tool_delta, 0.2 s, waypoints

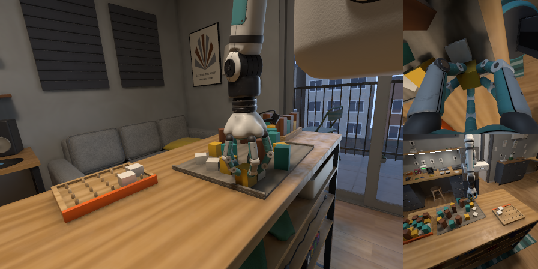R 101 203 466, 0 100 0, -50 0 -86, 38, tips 0 -27 145, 26 -7 145, 17 21 145, -16 22 145, -27 -9 146. Base. Camera 257, -2 22 98, 100 8 0

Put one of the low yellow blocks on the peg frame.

R463508454500500500485t500508497i490501496m492492496r506491495l514505494 B500500500
